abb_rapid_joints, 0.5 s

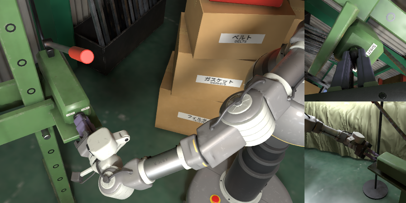R joints -84 107 -57 43 -22 68 171, 490 445 873, 89 -45 -10, 38 59 72, 13. Torso joints 216. Camera 82 814 1606, 30 -57 -76, -84 -54 7
MoveAbsJ [-83.7,106.7,-56.9,43.0,-22.0,67.9,171.1], vmax, fine, tool0;
g_MoveTo 12.8;
Set_torso [216.0];

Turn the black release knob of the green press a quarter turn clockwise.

MoveAbsJ [-83.1,106.8,-57.0,41.7,-21.4,69.1,172.7], vmax, fine, tool0;
g_MoveTo 27.8;
